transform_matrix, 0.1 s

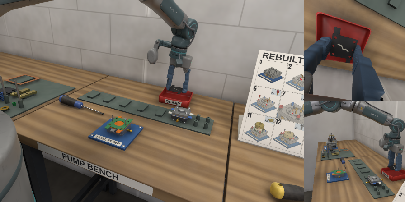R 742 -217 57, 0 11 -99, -5 99 11, 55. Base. Camera -52 -417 372, 85 30 -43, 36 -93 7
matrix: -0.999 -0.050 0.000 0.742 -0.050 0.992 0.112 -0.217 -0.006 0.112 -0.994 0.057; gripper: 0.055
base: 0.000 0.000 0.000

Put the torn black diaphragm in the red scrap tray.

matrix: -0.999 -0.049 0.001 0.744 -0.049 0.992 0.112 -0.218 -0.007 0.112 -0.994 0.034; gripper: 0.054
